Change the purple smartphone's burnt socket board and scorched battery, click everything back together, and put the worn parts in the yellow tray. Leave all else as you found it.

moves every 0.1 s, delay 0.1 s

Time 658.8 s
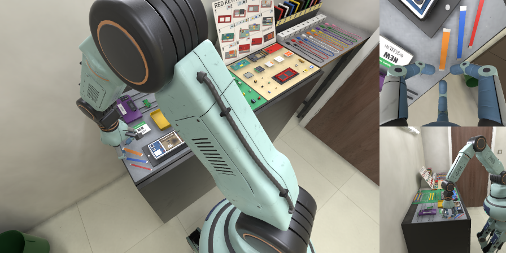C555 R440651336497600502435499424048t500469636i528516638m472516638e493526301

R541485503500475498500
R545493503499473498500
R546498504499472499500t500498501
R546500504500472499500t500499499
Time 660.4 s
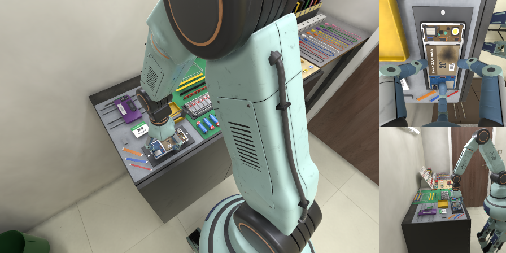C555 R477652338499600500509500400063t500459643i535520643m469518641e510517302

Rt500513490m508496492
Rt500510495i501500501m508496493
Rt500504500i499497501m497502502
Rt500501503i494495500m498501503
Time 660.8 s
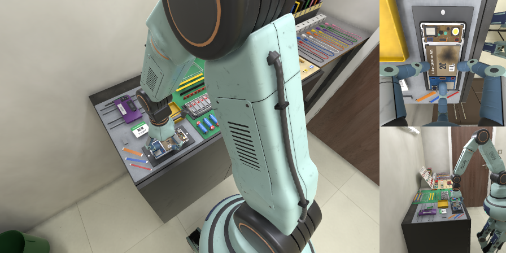C555 R477652338500600500508500400052t500465638i532520639m475514634e510517302

Rt500504501i489493496m501499502
Rm504497499
Rt500508497i489492493m505497496
Rt500508495
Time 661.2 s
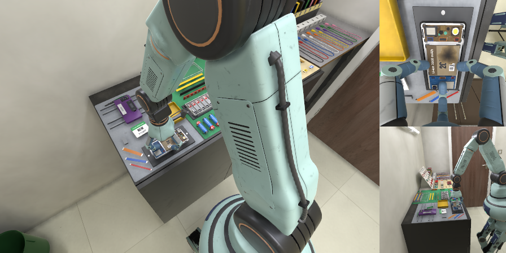C555 R477652338500600501509501400051t500463640i530521639m477513635e510517301

Rt500508496i491490494
Ri492490495
R500498500
R500495500
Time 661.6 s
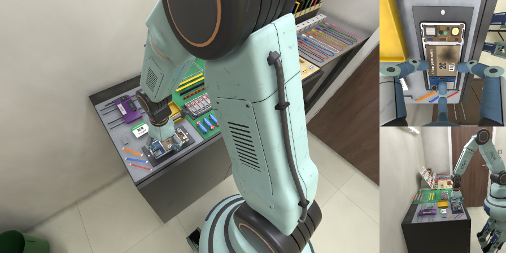C555 R477652338500600500509500400050t500462639i529521637m479512633e510517301

R500492500i493490496
R500490500
R500493500i494489496
R499497501
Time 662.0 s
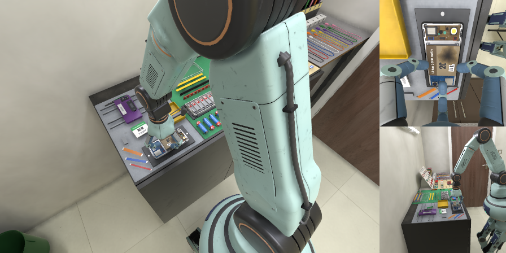C555 R477648338500600500508500400050t500462639i529522637m479512633e512516300

hold
R500500500i495488496
hold
R500499509500503500500
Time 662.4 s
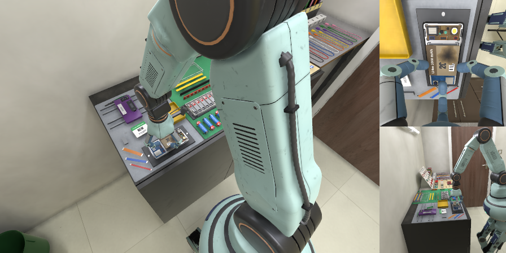C555 R477648338500600500508500400050t500462639i530521637m479512633e512516300

R498497526500510500500
R496498541500517500500
R496499548500520500500
R495500551500521500500
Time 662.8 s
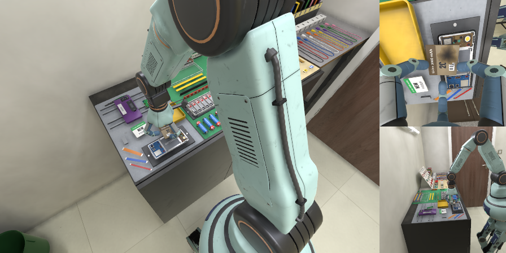C555 R476647354500600500486499401050t500462640i531521637m479512633e510520307

R495501551500521500500
R496504546501519499500
R497506538501515500500
R498505524501510500500
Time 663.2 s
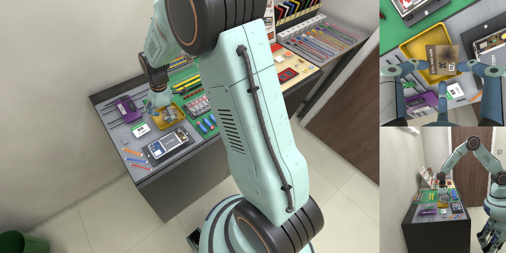C555 R474649374500600499459499409050t500462640i531521637m479512633e508528318

R499502510t500510496i494488497
R500500502
hold
hold
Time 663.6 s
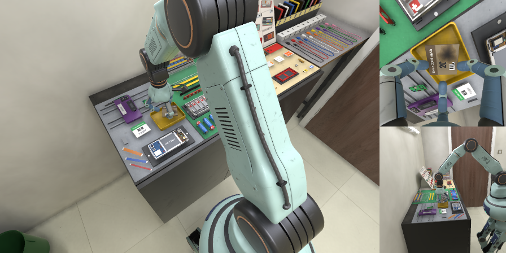C555 R474649377500600500456500410051t500462639i532520638m479512633e507530320

R499509500
R499517500
R499517500
R500512500
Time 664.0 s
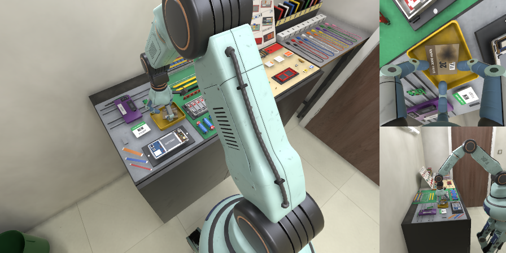C555 R474655376500600500456500410051t500462639i532520638m479512633e506532322

R500506500
hold
hold
Rt500507497i493493497
Rt500502499i498497499
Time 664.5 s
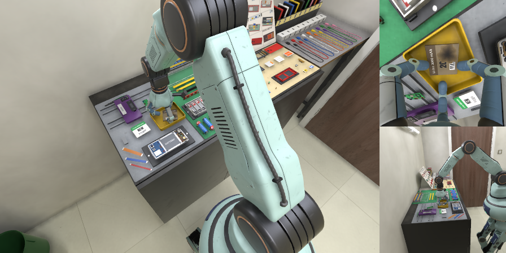C555 R474656377500600500456500410051t500462639i532520638m479512633e505533323

Rt500499501i501501501m499501500
Rt500496504i503502504m497502500
Rt500495505i505503507m495503500
Rt500496505i507503508m488507509
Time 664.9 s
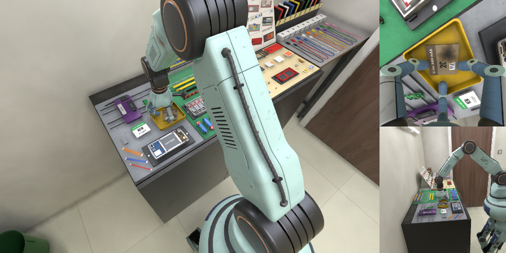C555 R474656377500600500456500410056t500460642i534521642m476514633e505533323

Rt500498502i506502507
Rt500500499i506501505
Rt500502498i507502504
Rt500502497
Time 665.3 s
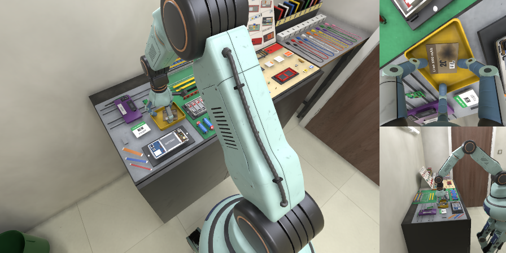C555 R473655377501600500456500410064t500459643i534521647m466520642e505533323

Rt500499501i511503502m498501503
R501503499t500498502i512504502
R501502499i513504502
Ri512504501m499500501
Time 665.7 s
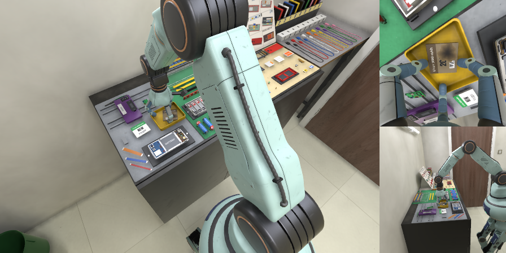C555 R474655377501600499456500410068t500458644i538522648m464521644e506533322

Ri510504500
hold
R501502499i507503499
R501501499i506503499m499500500
R501496499
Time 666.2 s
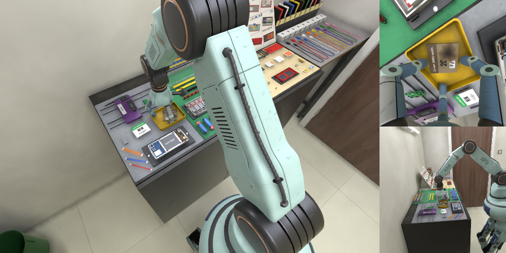C555 R474655376500600500456500410072t500458644i543524647m465521644e506533322

R501489499500501500500i505503499m498500500
R501485499500502500500i502502500
R502485498500504500500t500503496i497499500m505497493
R505491493500509500500t500509493i490495497m510494488
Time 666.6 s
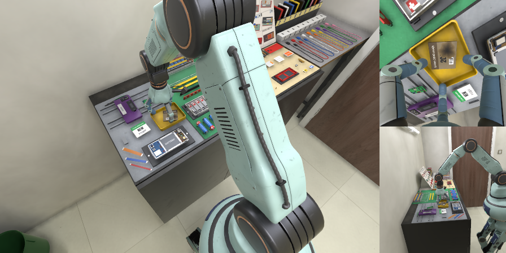C555 R474649376500600500453500412073t500459643i546526647m465520643e507530320

R508497488500514500500t500512489i490495496m510494489
R510500486500517500500t500510492i489495492m509495494
R510500486500517500500i488493488m509495498
R509501486500517500500i489494490m505498500
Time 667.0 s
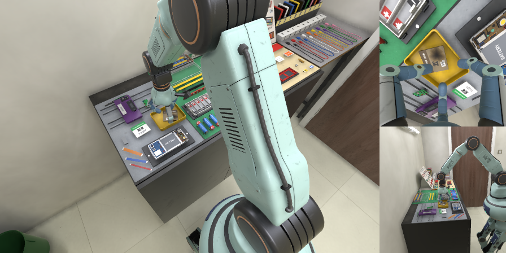C555 R478649370500600500434500425044t500472633i531518639m477513632e510526316

R509501487500517500500t500501500i491494494m504498500
R510501486500517500500t500502500i492495498m504498500
R510501486500517499500t500505500i495497500m503498500
R509501486500517499500t500507500i495498500
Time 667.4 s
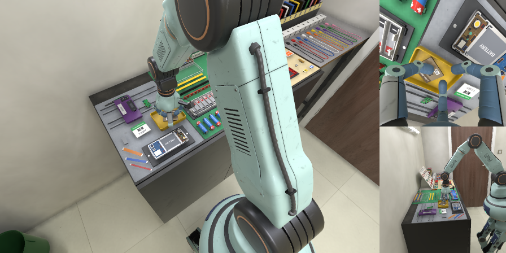C555 R482649364500600500416500445031t500474633i521512633m482510633e512523313

R509501486500517500500i496498500
R510500486500516500500t500504500
R510501487500516500500t500500498i497498498m503498498
R509501487499517500500t500499500i499500500m500499500
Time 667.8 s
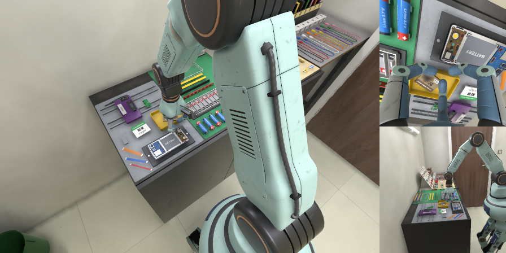C555 R486649358500600501405500468023t500480632i517510632m483510632e514520309

R509501487499517500500t500501500
R509501488500515500500t500501501i500500501m499501501
R507500489500512499500
R504500494500507499500
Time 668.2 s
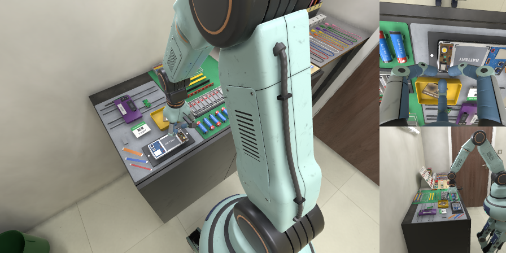C555 R490650352500600500400500491023t500480633i517510633m483510632e516518307

hold
hold
R499508500
R499515500
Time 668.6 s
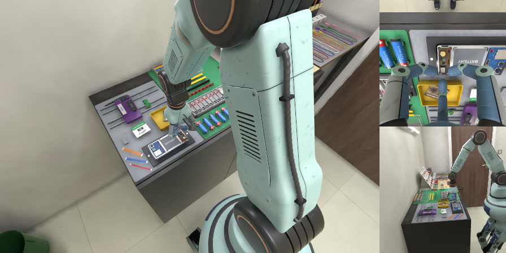C555 R490652352500600500400500492023t500480633i517510633m483510632e515518308

R500512501
hold
hold
R500500499500501500500t500505500i496498500m504497500
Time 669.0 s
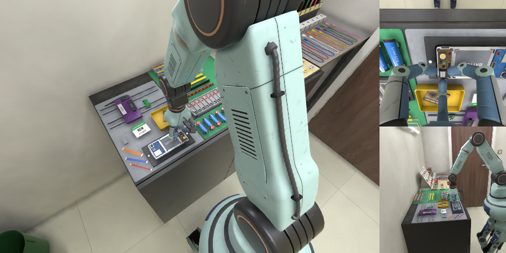C555 R490654353500600500400500492022t500480633i516510632m483510632e514520309

hold
Rt500505500i496497500m504497500
Rt500504500i496497500m504498500
Rt500501498i498498498m503499498
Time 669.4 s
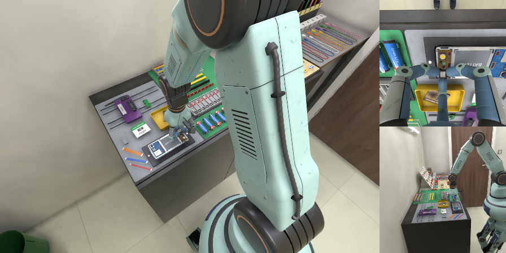C555 R490654352500600500400500493016t500484634i514508633m486508634e514520309

Rt500503497i495497496m506497496
Rt500505495i492495493m508496493
Ri492496494m508496494
Ri492496495
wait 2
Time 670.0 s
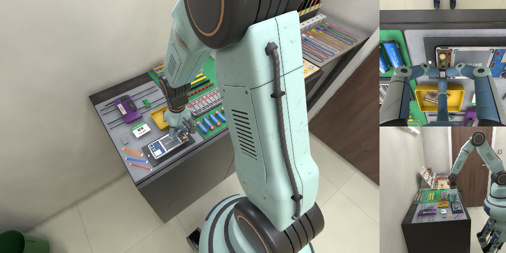C555 R490654352500600500400500493016t500484633i514508633m486508633e514520309

R500495500
R500490500
R500492500
hold
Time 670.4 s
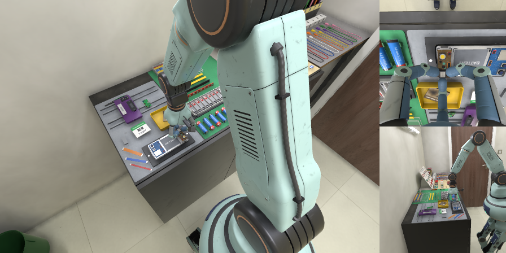C555 R490651352500600500400500493016t500484633i514508633m486508633e515518308

hold
R486500491
R473501483
R476505484
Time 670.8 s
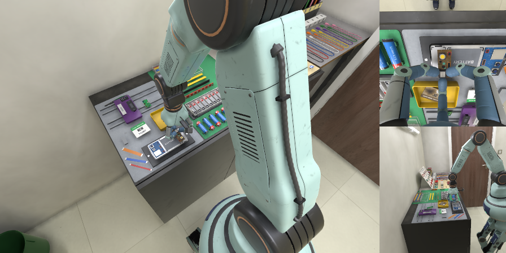C555 R484651349500600500400500493016t500484633i514508633m486508633e513518306

R485509490
R494507496
hold
hold
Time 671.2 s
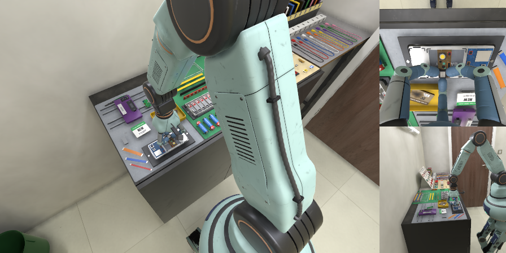C555 R480654346500600500400500493016t500484633i514508633m486508633e510520306

hold
Rt500503498i496498497m504498497
Rt500499500i499500500m501500500
Rt500498500i502501500m498501500
Rt500497500i503502500m497502500
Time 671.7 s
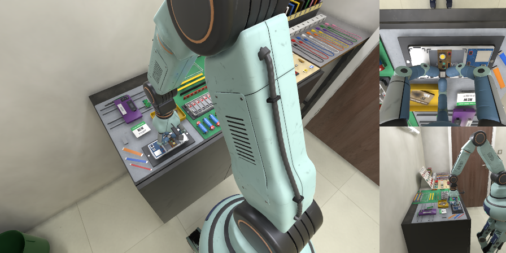C555 R480654346500600500400500493016t500483633i514508633m486508633e510520306

hold
hold
hold
hold
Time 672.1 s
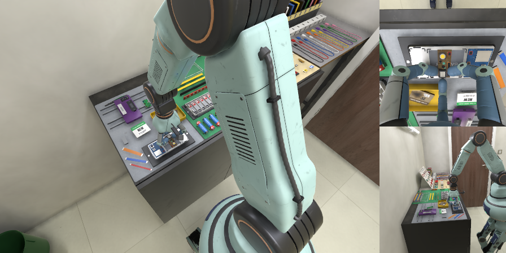C555 R480654346500600500400500493022t500481633i517510633m483509633e510520306

R500495500
R499490501500502500500t500495500i504502500m496502500
R496493506500513500500
R493498511500524500500m497502500
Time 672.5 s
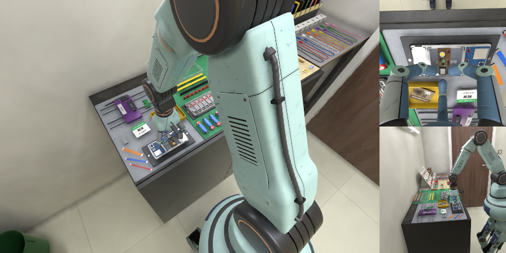C555 R480651347500600500400500501028t500477633i519511633m481511633e511519306

R492501514500530500500
R491500515500531500500
R492500513500530500500
R492500513501530500500
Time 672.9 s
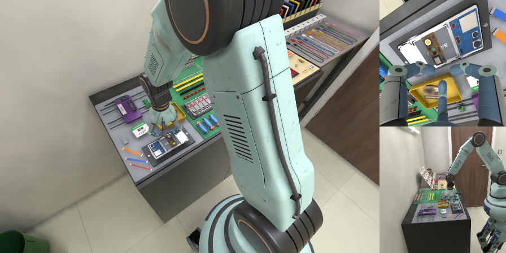C555 R476651353500600500411500545031t500476633i520512633m479512633e509521309

R492501514500530500500
R491501514500529500500
R491500514501530500500
R492500513500530500500
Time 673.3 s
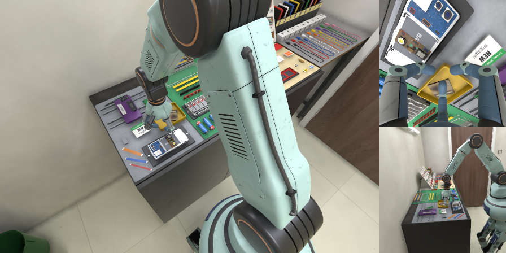C555 R472651359500600500440500580031t500476633i520512633m479512633e507524312

R492500513500530500500
R492501514500530500500
R491500514500529500500
R491500514501530500500
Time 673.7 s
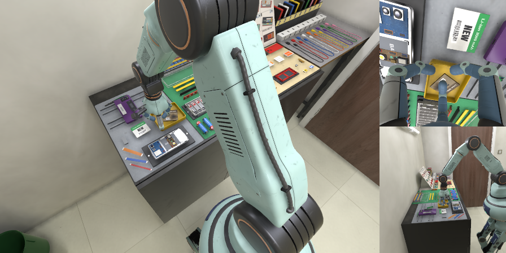C555 R469651365500600500481500598031t500476633i520512633m479512633e505528315

R492500513501530500500
R492500513500530500500
R492501513500530500500
R492501514500530500500
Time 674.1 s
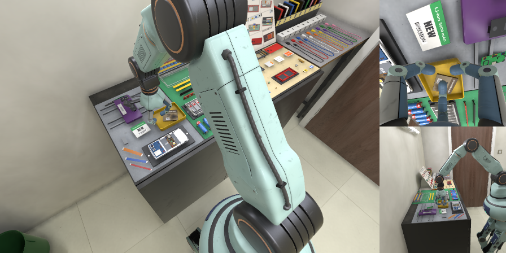C555 R465651371500600500527500596031t500476633i520512633m479512633e503531318

R492500514500529500500
R492500513501529499500
R492500513501530499500
R491501514500531500500
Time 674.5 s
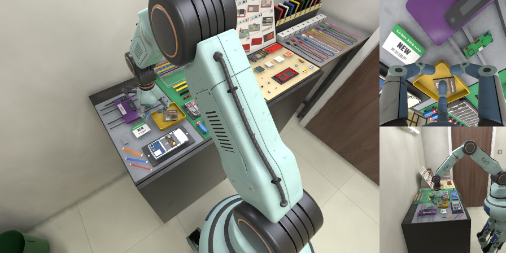C555 R462651377501600500566500575031t500476633i520512633m479512633e501535321

R491501514500530500500
R492502513501529500500
R492502514501530500500
R492503514500530500500
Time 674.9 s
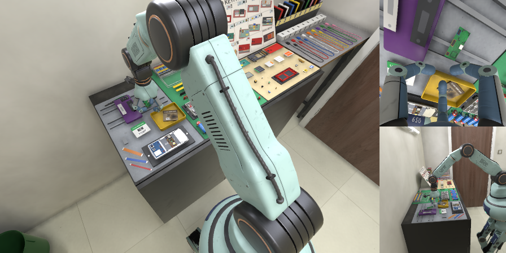C555 R458652383500600500593500538031t500476633i520512633m479512633e499540325

R491504514500530500500
R492504513501528500500
R495502508501517500500
R499500502
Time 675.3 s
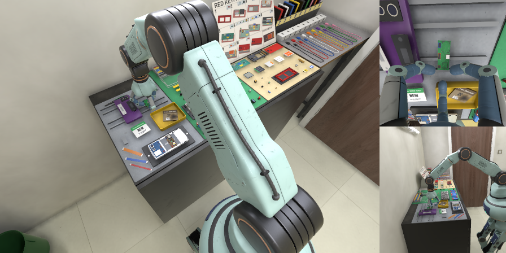C555 R455654388500600500600500501031t500476633i520512633m479512633e497545328

hold
R500500500500500500500
hold
R500502500
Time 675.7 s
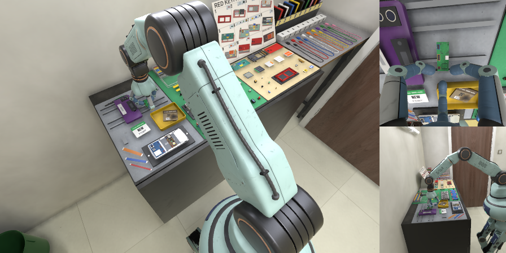C555 R455654389500600500600500500031t500476633i520512633m479512633e497545328

R501508500
R501513500500499500500
R500509501
hold
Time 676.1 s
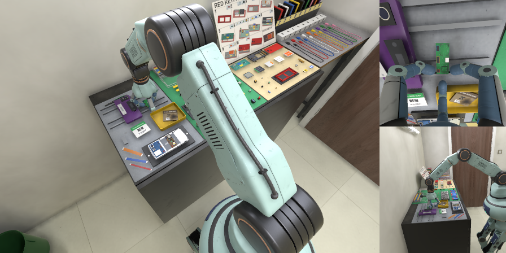C555 R455656389501600500600499501031t500476633i520512633m480511632e496546329

R500504500t500506500i495497500m503498501
Rm503498501
Rt500505500i495497500m503498501
Rt500504500i495497500m504498501
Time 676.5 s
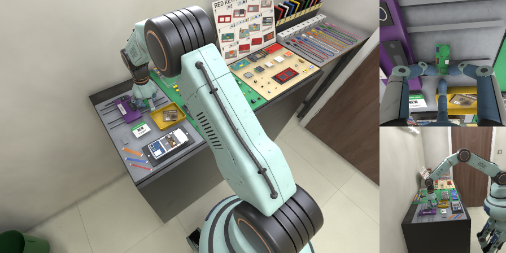C555 R455657389501600500600499501020t500482633i516509633m485508632e496547329

Ri495497500m504498501
Rt500504500i495497500m504498500
Rt500504500i495497500m505497500
Rt500505500i495497500m505497500
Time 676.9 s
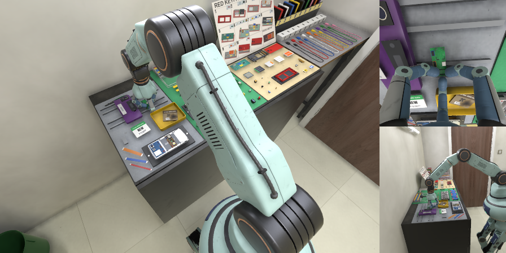C555 R455657389500600500600500501010t500485633i511507634m490506633e496547329

Rt500500499i499499499m505497500
Rm505497500
Rt500503497i495497496m503499497
Rt500505498
hold
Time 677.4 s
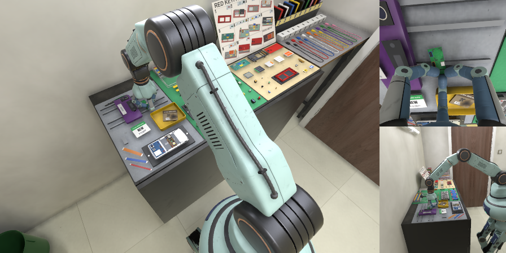C555 R455657389500600500600500501009t500485633i511507634m492505634e496546329

Rm503498497
Ri496495497
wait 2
Rt500502499i498498499m501499499
Rt500500499i499500500m500501500
Rt500498500i502501500m498501500
Rt500495500i504502500m496502500
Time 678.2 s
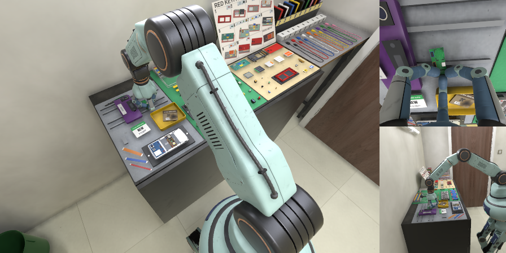C555 R455657389500600500600500501009t500485633i510508634m491506633e496546329

Rt500490500i511506499m489506500
Rt500490500i511505499m488507500
Rt500494499i508503499m491505500
Rm494503500
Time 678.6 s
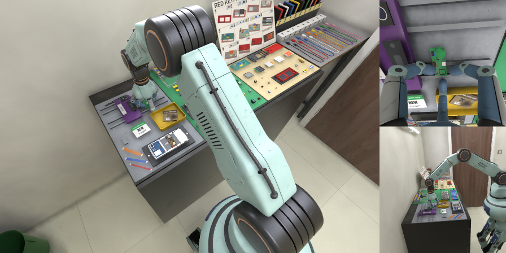C555 R455657389500600500600500501033t500474633i521512633m480512633e496547329

Ri501500500m496502500
hold
Rt500501500m499500500
Rm501499500
hold
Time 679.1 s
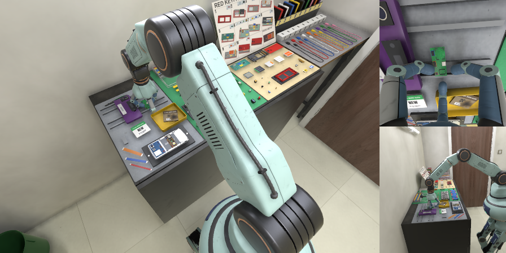C555 R455657389500600500600500501034t500475632i522513633m478512632e496547329

hold
R500496500
R500492500
R500491500
R500492500
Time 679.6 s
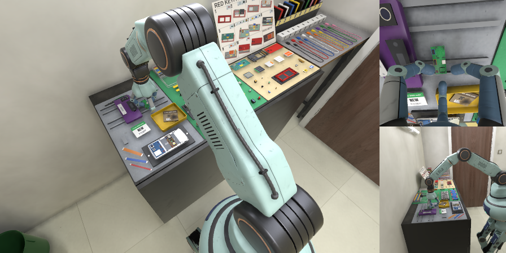C555 R455655389500600500600500501034t500475632i522513633m478512632e497545328

R500495500
R500498500
hold
Rt500501500i498499499m502499499
Rt500502499i497498498m503499498
Rt500501499i498499499m502499499
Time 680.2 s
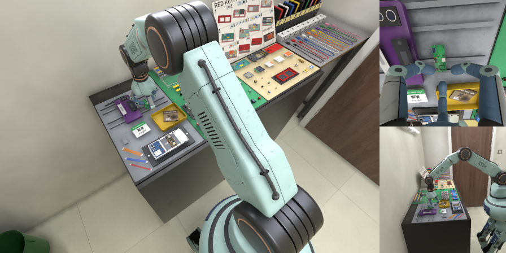C555 R455653389500600500600500501032t500476632i521512632m479512632e497544328

Rt500500501i500500501m499500501
hold
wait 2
R500510497500494500500
R500518495500490500500
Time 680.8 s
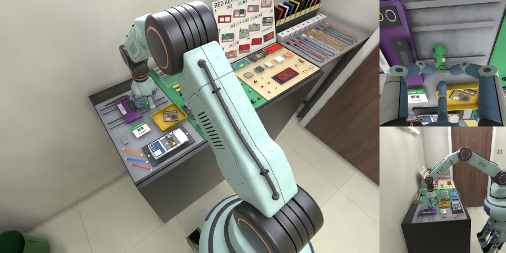C555 R455655388500600500600500505032t500476633i521512633m479512632e496545328

R500513496500493500500
R500504498500497500500
Rm499501501
Rm499502501
